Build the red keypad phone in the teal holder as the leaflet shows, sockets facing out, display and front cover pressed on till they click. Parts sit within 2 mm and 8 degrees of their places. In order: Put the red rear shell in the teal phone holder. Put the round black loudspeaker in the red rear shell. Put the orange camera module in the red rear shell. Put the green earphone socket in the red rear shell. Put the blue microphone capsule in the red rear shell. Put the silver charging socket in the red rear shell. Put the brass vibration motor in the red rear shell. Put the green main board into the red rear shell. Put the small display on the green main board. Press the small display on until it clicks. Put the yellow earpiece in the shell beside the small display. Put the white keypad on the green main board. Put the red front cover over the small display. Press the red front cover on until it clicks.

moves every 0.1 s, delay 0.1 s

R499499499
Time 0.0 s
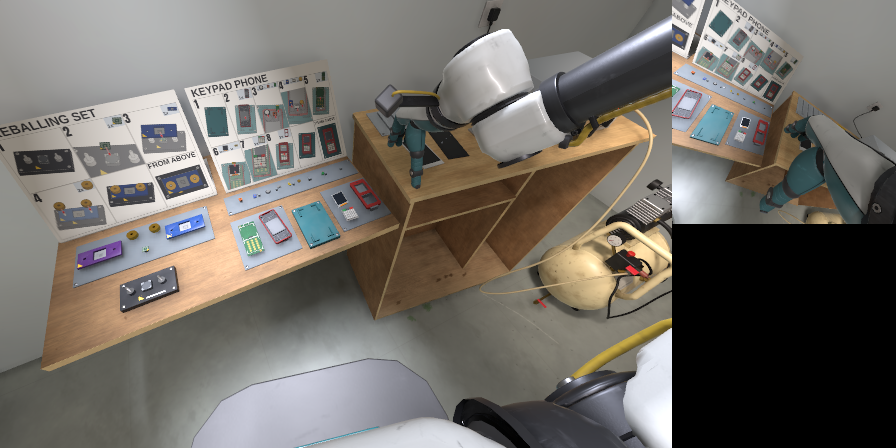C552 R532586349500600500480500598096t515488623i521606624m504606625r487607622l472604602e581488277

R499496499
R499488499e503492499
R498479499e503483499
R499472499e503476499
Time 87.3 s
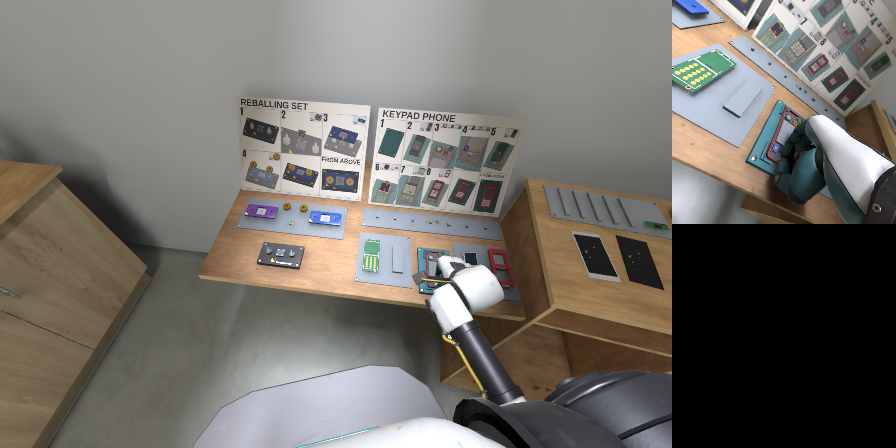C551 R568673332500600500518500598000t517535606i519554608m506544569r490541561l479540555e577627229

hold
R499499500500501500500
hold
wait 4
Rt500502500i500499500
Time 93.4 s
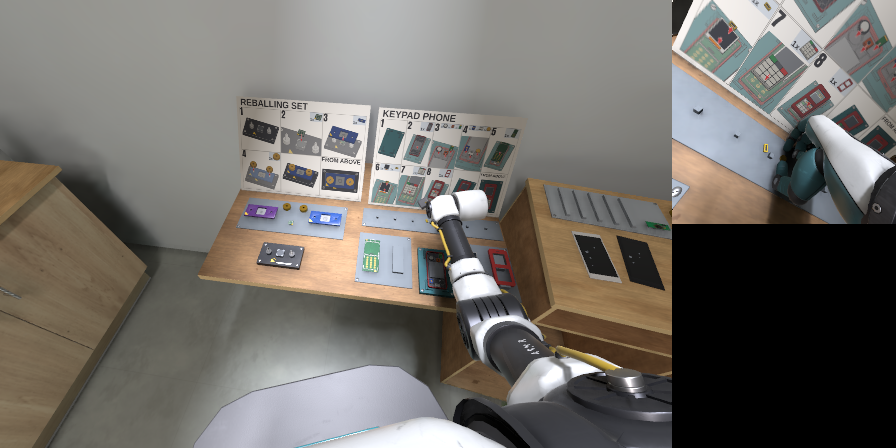C551 R581677388500600500514500599007t517531606i518563608m506543574r490541566l478539559e564618285

Ri500495500
Ri501494500
Rt500501500i501494500
Rt500498499i500499499
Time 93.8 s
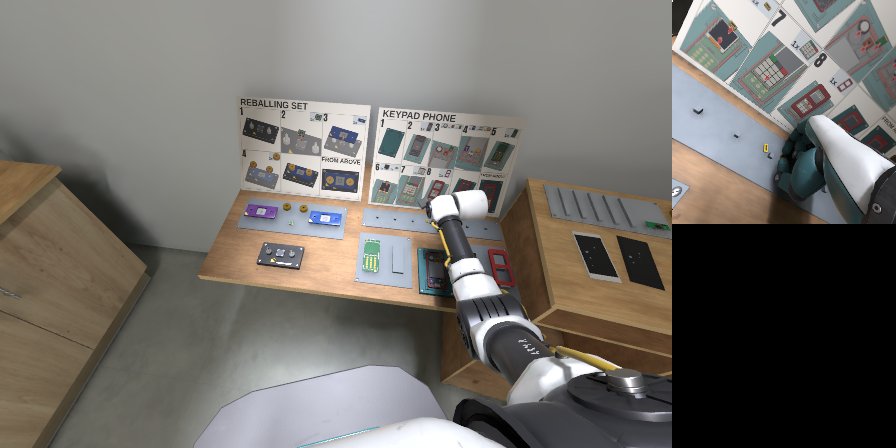C551 R581677388500600500514500599000t517536607i518557609m506543574r490541566l478539559e564618285

Rt500500498i500499498m500500498r500500499l501500499
Rt501501498m500500497r500500497l501500497
Rt501503499i501497499m500500497
Rm500500497r500500497
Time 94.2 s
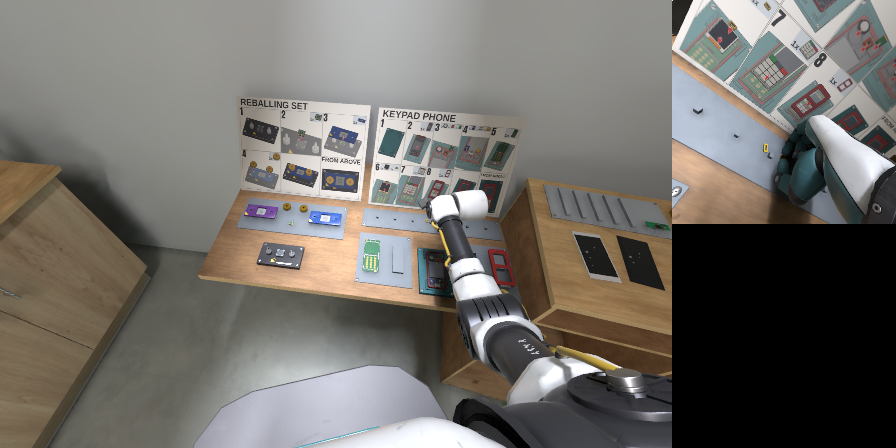C551 R581677388500600500514500599000t517534606i519556608m506543572r490541564l479539558e564618285

Rr500501498l500501498
Rm500501498r500501498
hold
hold
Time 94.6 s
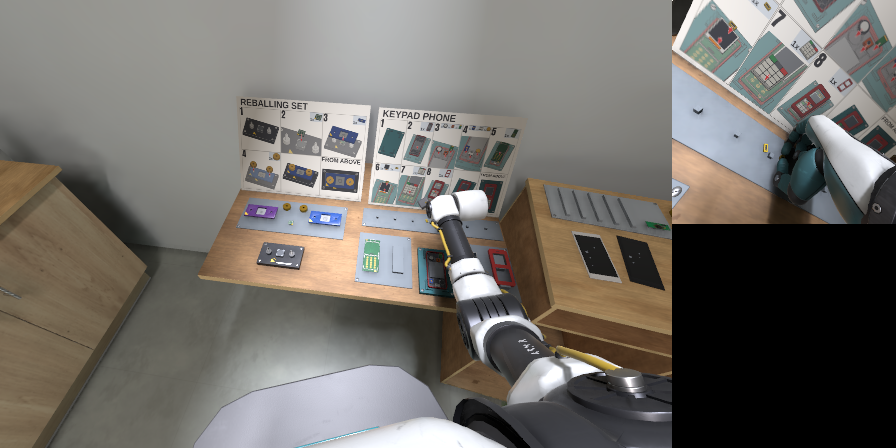C551 R581677388500600500514500599000t518534606i519556608m506543569r490541561l479540555e564618285

R500496499
R500493498500499500500
R499486495500497500500
R497481488500494500500
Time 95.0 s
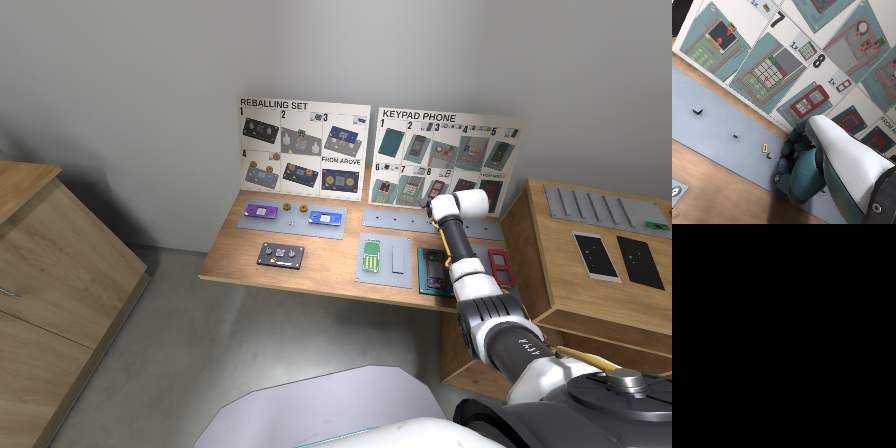C551 R581676388500600500514500599000t518534606i519556608m506544569r490541561l479540555e564618285

R495479474500487500500
R493482459500478500500
R490488446500470500500
R488494438500466500500
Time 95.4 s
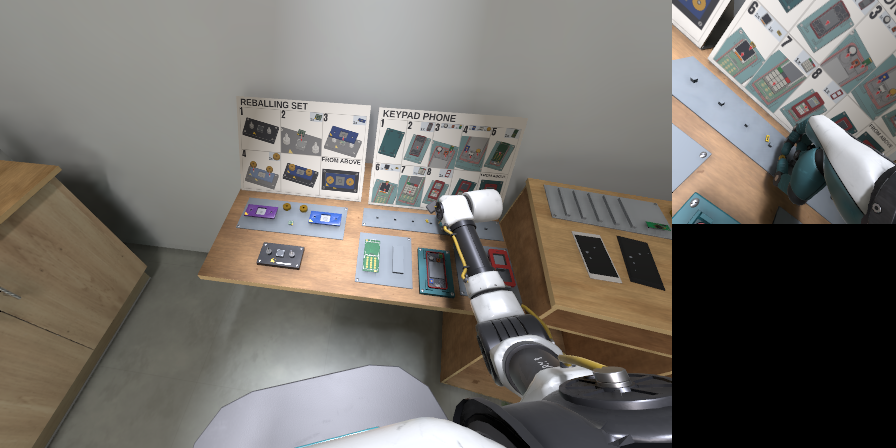C552 R580669378500600500497500600000t518534606i519555608m506544569r490541561l479540555e573621274

R487497434499464501500
R486498434499463501500
R487499438499464501500
R488500444499468501500
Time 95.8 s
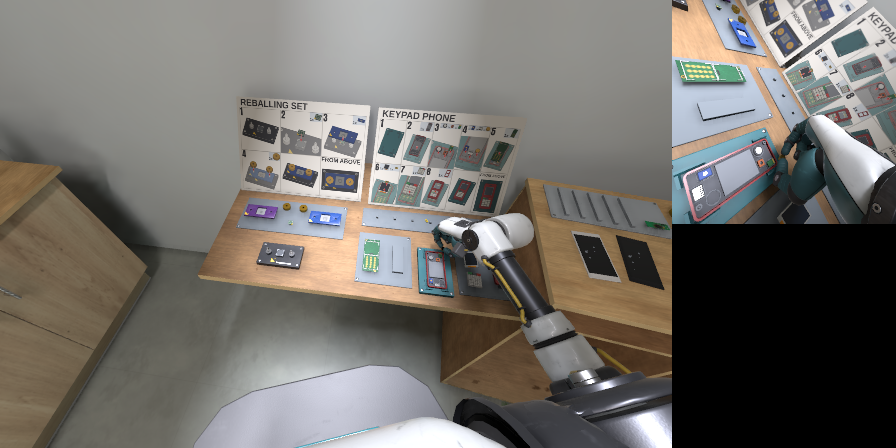C551 R575667354501600501450500587000t518535606i519555608m506544569r490541561l479540555e594615254

R491501457499476501500
R493504472499484501500
R496509487499492501500
R498512496
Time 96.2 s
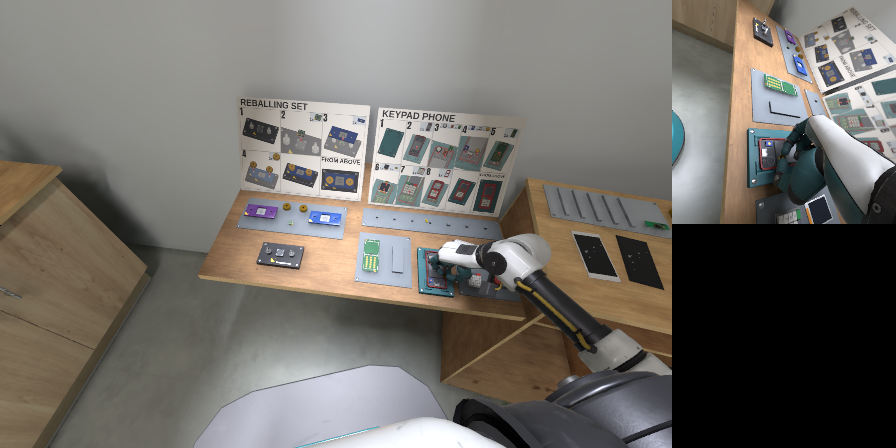C551 R571668336501600501423500564000t518534606i519555608m506544569r490541561l479540555e607604246

R499510500
R499506500
R500502500
hold
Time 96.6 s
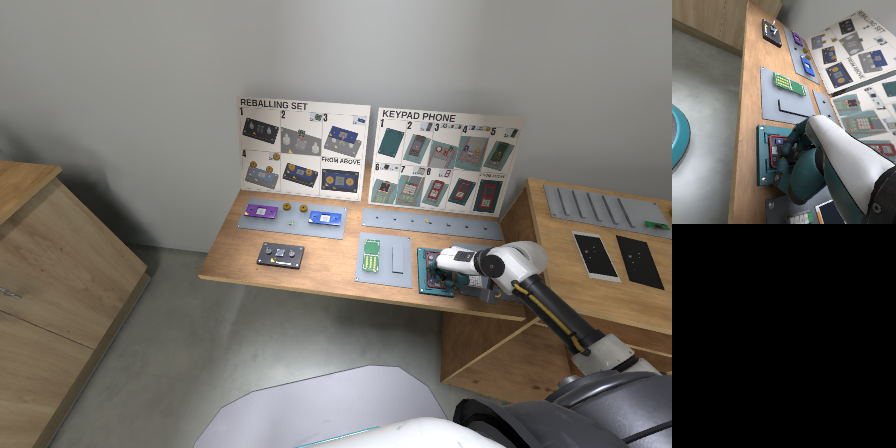C551 R571673334500600500421500562000t518534606i519555608m506544569r490541561l479540555e605606245

R499499500
hold
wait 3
R498499501
hold
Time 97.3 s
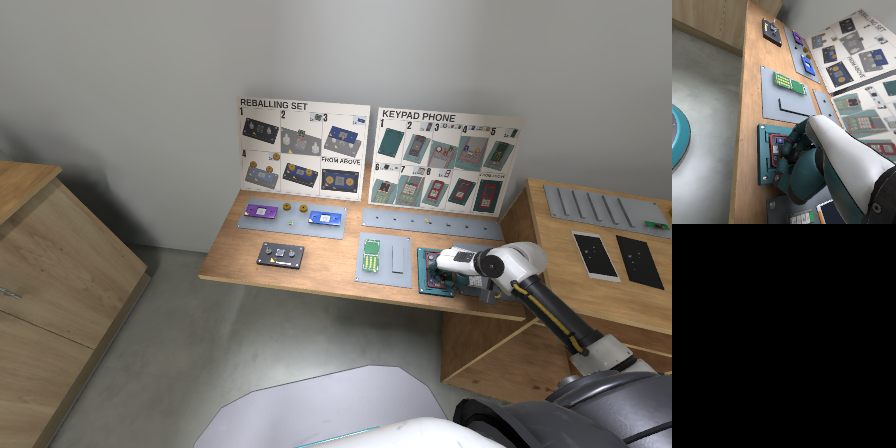C551 R571673334500600500421500562000t518534606i519555608m506544569r490541561l479540555e605607245

R499499501
hold
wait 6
R499499501500499499500
hold
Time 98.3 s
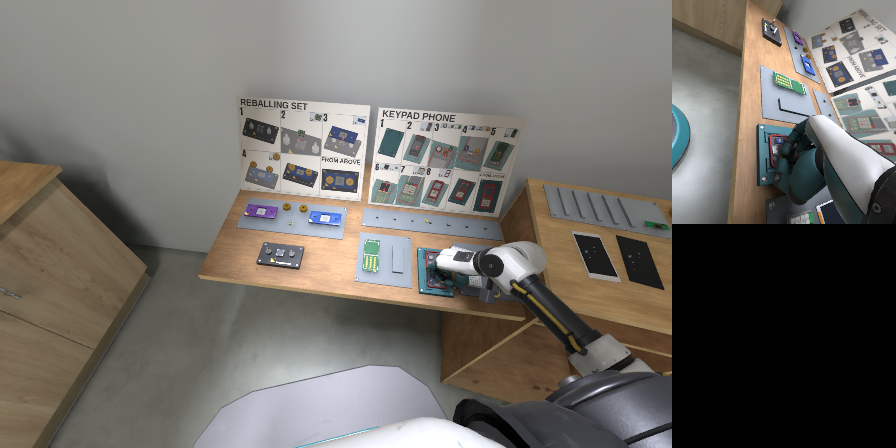C551 R571673335500600500421500562000t518534606i519555608m506544569r490541561l479540555e604607245

hold
hold
R498498500
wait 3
Rt500501499i500498499
Rt500501500i500499500
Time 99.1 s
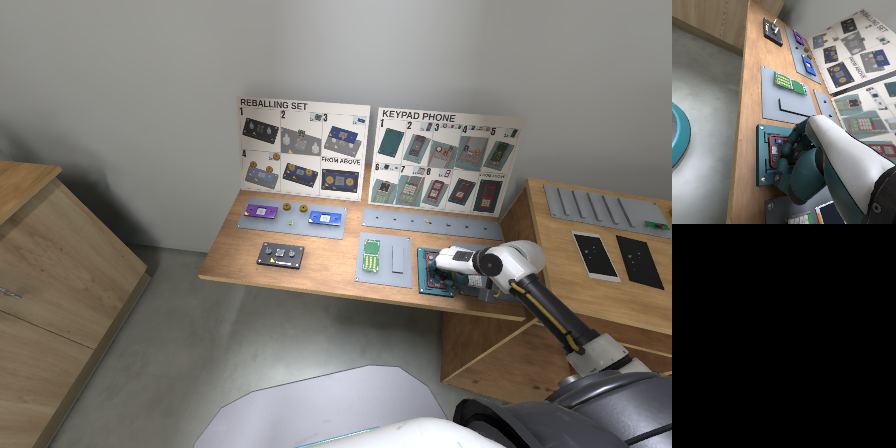C551 R570673335501600500421501561000t518534606i519555608m506544569r490541561l479540555e604608245

Rt500498500i500502500
Rt500496500i500504500
Rt500497500i500505500m500500501r500500501
Rt500501500i499504500m500500503r500500502l500500502
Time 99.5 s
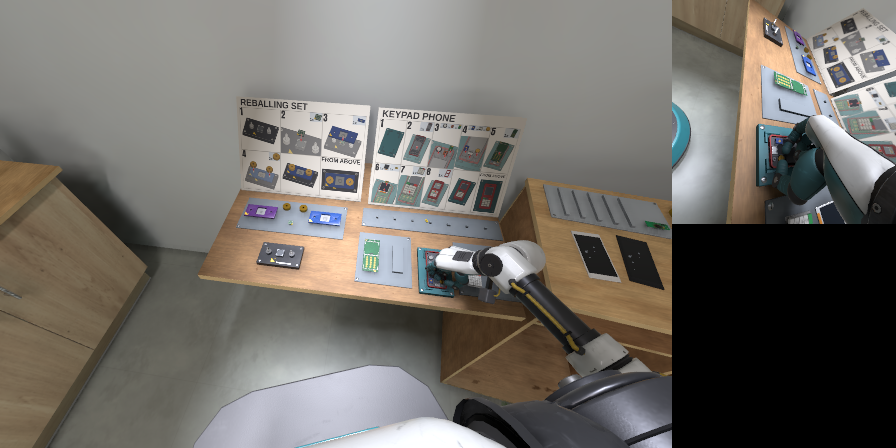C551 R570673335501600500421501561004t518532606i519558608m506544569r490541561l479540555e604608245

Rt500502500m500499504r500499503
Rm500499504r500499503
Rm500500502r500500502l500500502
Rm500500502r500500502
hold
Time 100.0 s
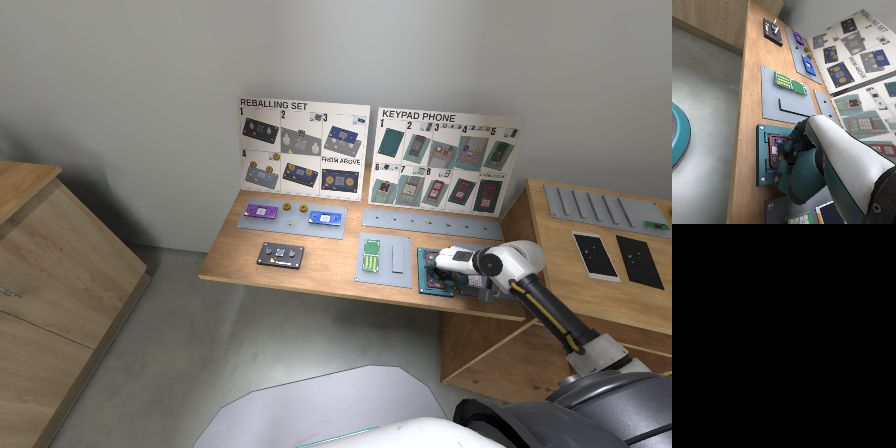C551 R570673335501600500421501561004t518533606i518561608m506543573r490541565l478540558e604608245

hold
R499496500l501499501
R498493501
R493488503500498500500
R485485506500495500500t499494500i499506499
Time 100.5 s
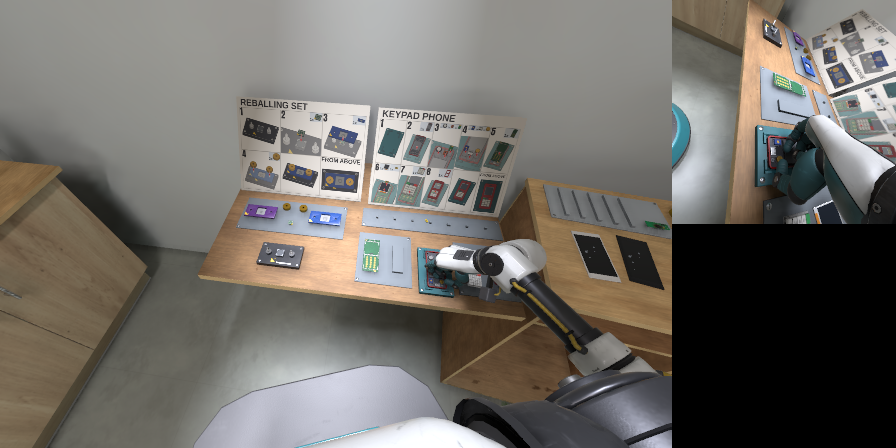C551 R570672335501600500421501561004t518533606i518561608m506543574r490540566l479539559e604607245

R470488514500490500500t499484502i498517500
R455493521500486500500t498485502i498516500
R443497526500482500500t498488502
R439498527500481500500t499495500
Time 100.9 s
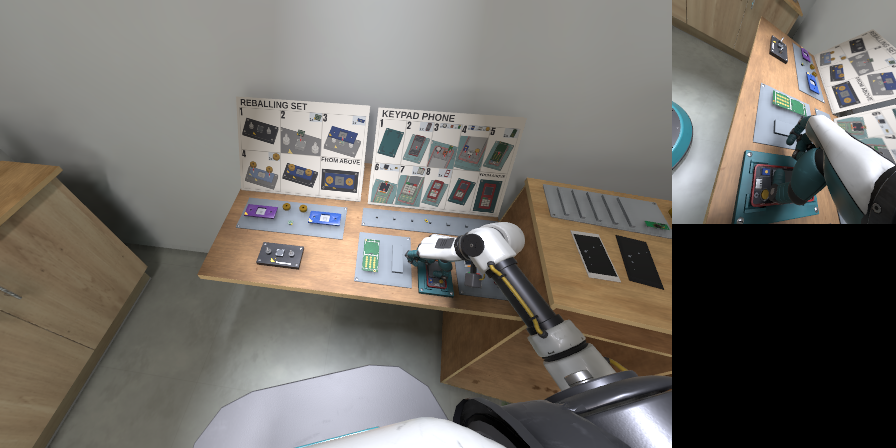C551 R557668341500600500412500548026t516519608i516577608m506543574r490540566l479539559e594616252

R437498528500480500500
R441498527500481500500t500499499
R451500522500484500500
R464503515500488500500
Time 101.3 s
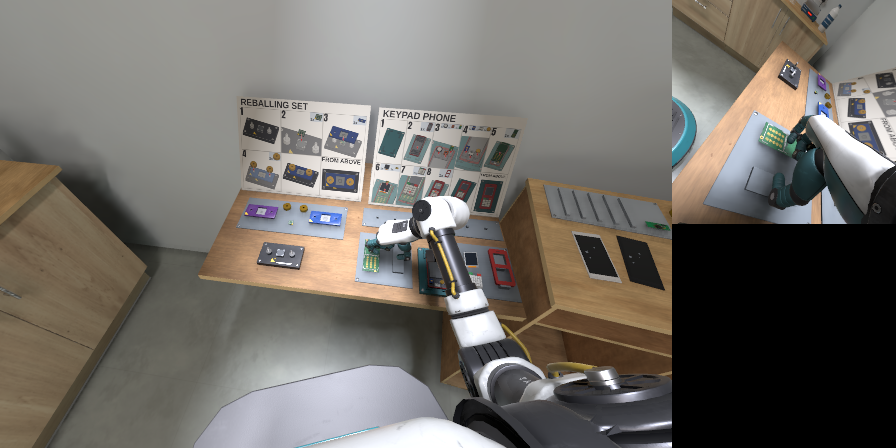C551 R533668352500600500403500523031t516515608i516578608m506543574r490540566l479539559e564627269

R479508508500493500500
R492511503
R498510500
R499506499
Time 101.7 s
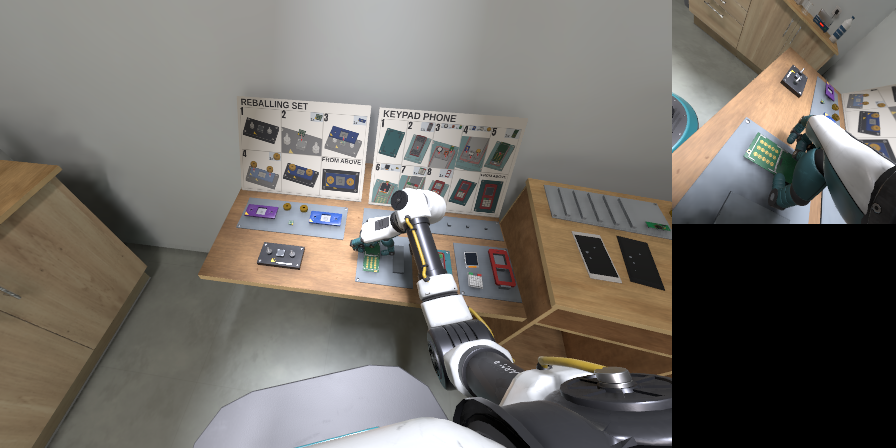C551 R526672355500600500401500514031t516515608i516578608m506543574r490540566l479539559e552626277

R499502499
hold
hold
hold
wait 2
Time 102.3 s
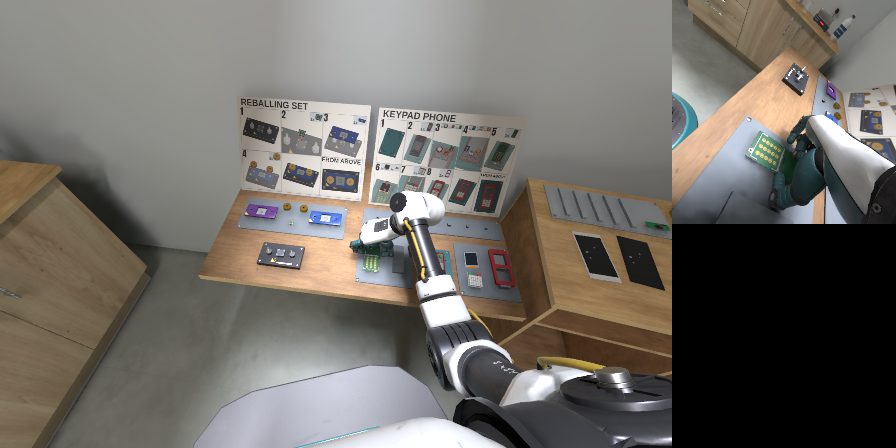C551 R526673356500600500401500514031t516515608i516578608m506543574r490540566l479539559e552626276

R500498498
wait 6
R499499499
R499500499
R499502499
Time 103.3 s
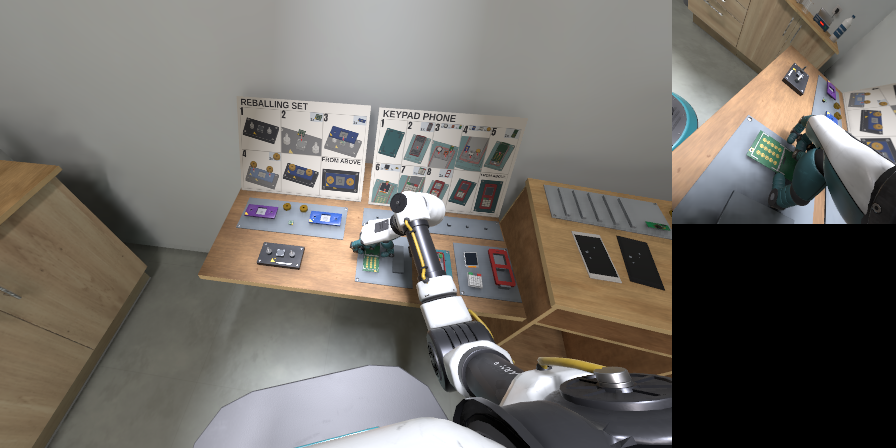C551 R526673355500600500401500514031t516515608i516578608m506543574r490540566l479539559e552626276

R499503499500499499500
hold
R499500499
hold
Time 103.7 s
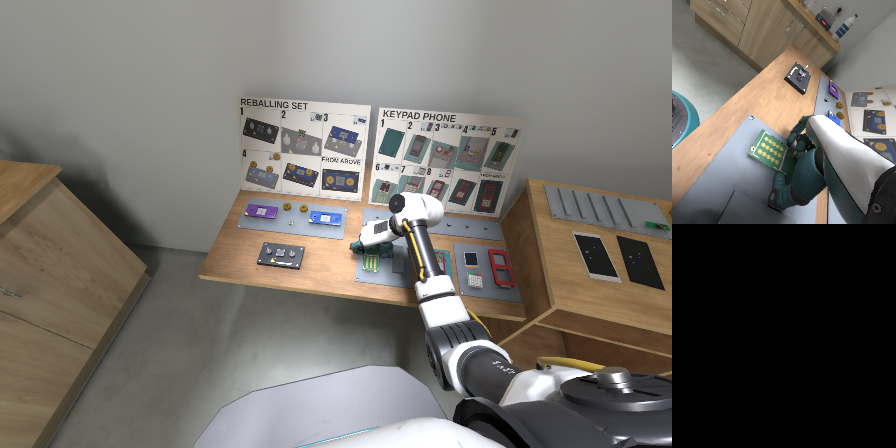C551 R526675355501600500401501514031t516515608i516578608m506543574r490540566l479539559e551626276

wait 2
Rt500504499i500495500
Rt501505499
hold
Rt501505499i501494499
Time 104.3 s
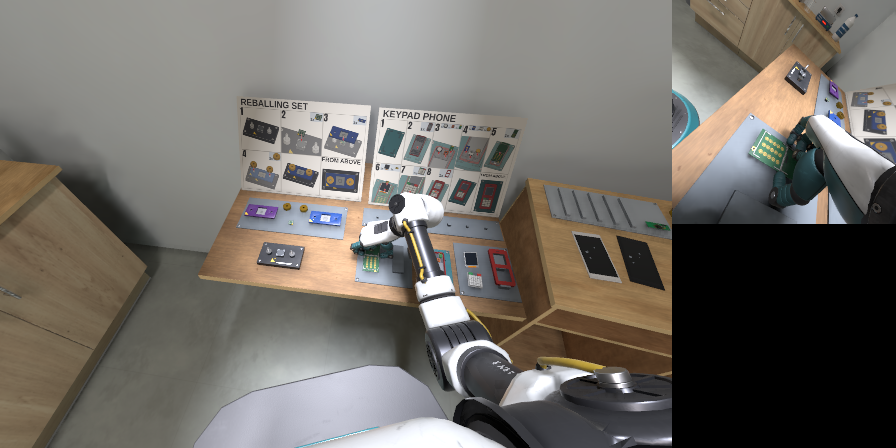C551 R526675355501600500401501514026t516518607i516575608m506543574r490540566l479539559e551626276

hold
Rt500500499i501498499
Rt500503499i501496498m500500497r500500498l500501498
Rr500500497l500500497
Ri500496499m500500497
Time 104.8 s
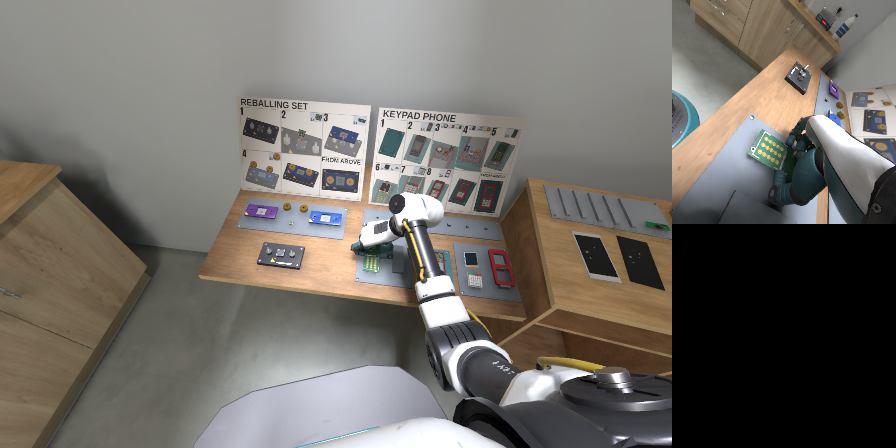C551 R526675355501600500401501514025t517519606i517573608m506543574r490540565l479539559e551626276

Rm500500497r500500497l501500498
Rm500500497r500500497l501501498
Rm500500497l501501498
Rm500500497r500501497l500501498
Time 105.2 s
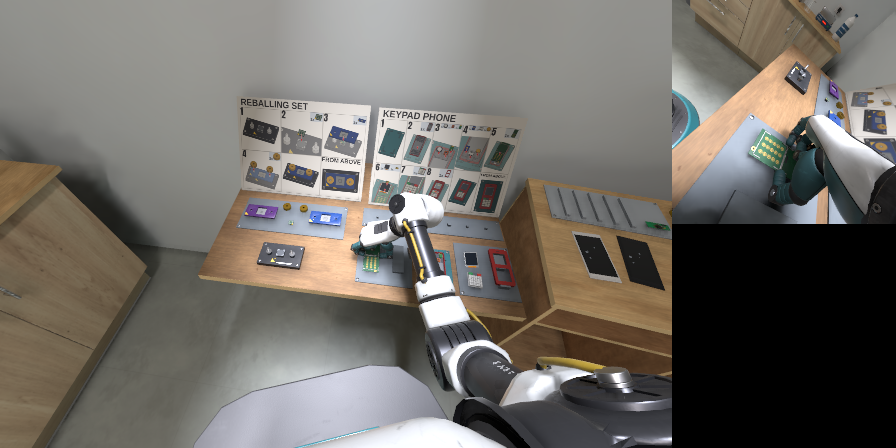C551 R526675355501600500401501514024t517519607i516573608m506543569r490540561l479540556e551626276

hold
R499497499
R499495499m500501498r499501499l500500499
R502490499
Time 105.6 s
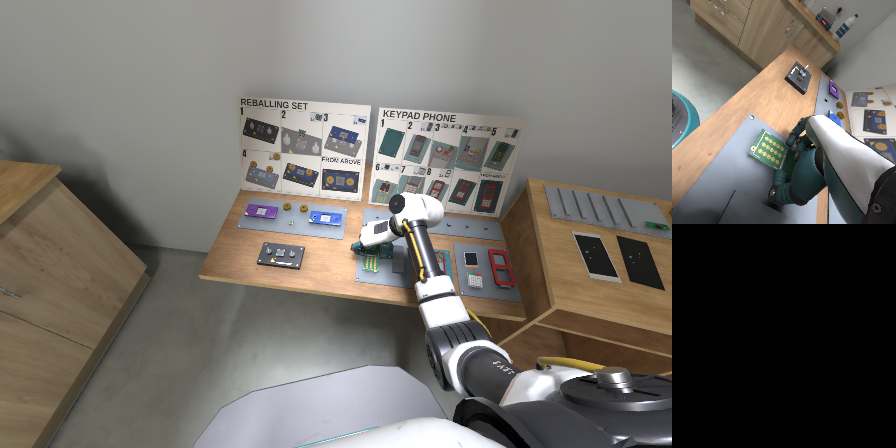C551 R526675355501600500401501514024t517519607i516573608m506543567r490541559l479541554e551626276

R506483498
R516479494
R531480490
R546485485499500500500
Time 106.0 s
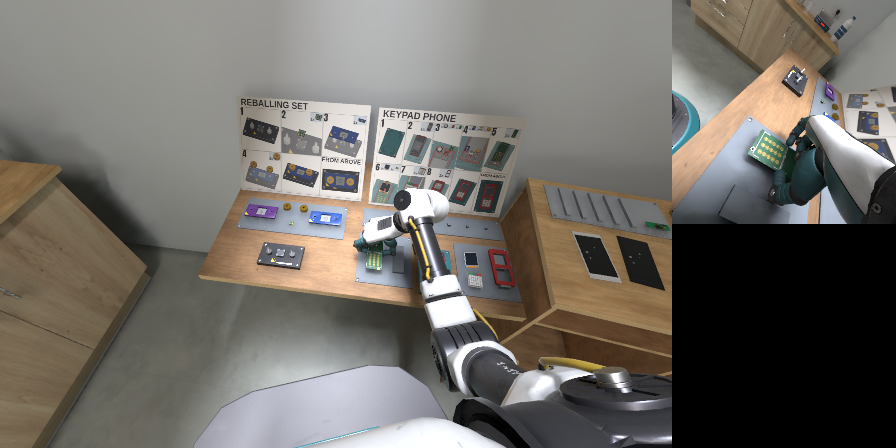C551 R529669354501600500401501514025t517519607i516573608m506544565r490542558l478541553e555626276

R556491483
R560496481498500500500
R561498481
R553500484
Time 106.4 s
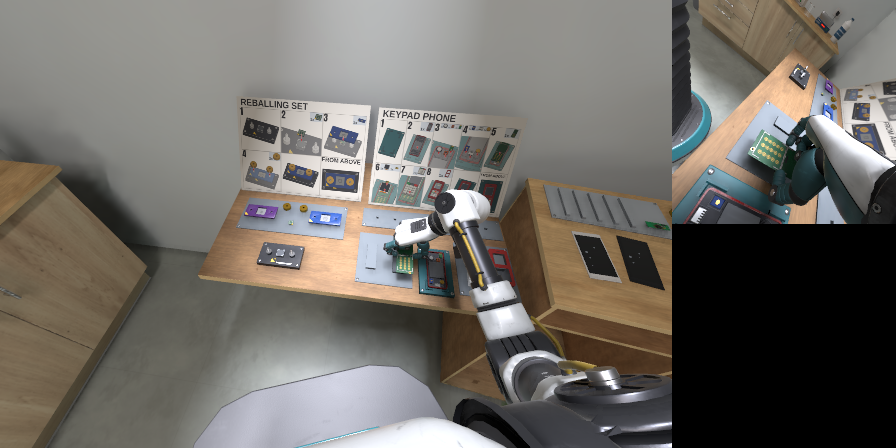C551 R550666348501600499401501514025t517519607i516573608m506544565r490542558l478541553e577621270

R542502487
R526507491499500500500
R512511496
R503512499
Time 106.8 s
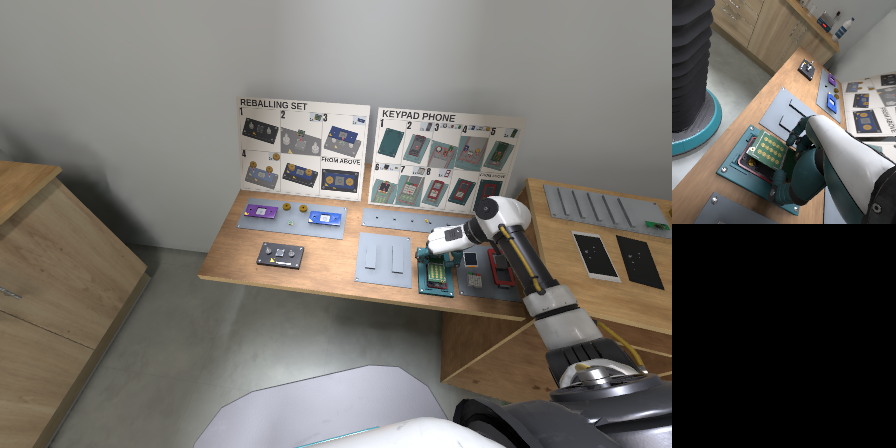C551 R567667343501600498401501514025t517519607i516573608m506544565r490542558l478541553e592613265

R500508500
R499504500
hold
R499499499
